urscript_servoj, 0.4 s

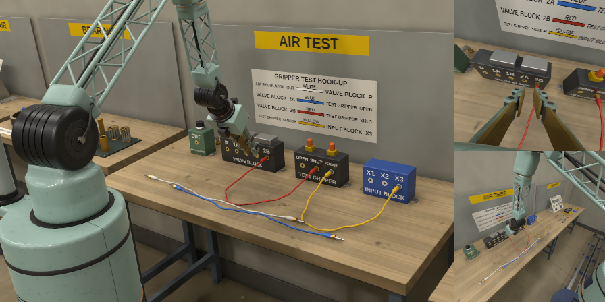R joints -10 55 116 10 -27 -3, 897 134 120, 59 3 -81, 6 -100 0, 25. Torso joints 321. Base. Camera -595 -1039 909, 70 60 -38, 62 -78 -10
servoj([-0.1821, 0.9518, 2.0198, 0.1687, -0.4628, -0.0543])
rq_move(219)
set_torso([0.321])
set_base([0.000, 0.000, 0.0000])

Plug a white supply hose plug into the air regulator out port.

servoj([-0.2105, 0.9319, 2.0875, -0.1796, -0.5084, 0.0376])
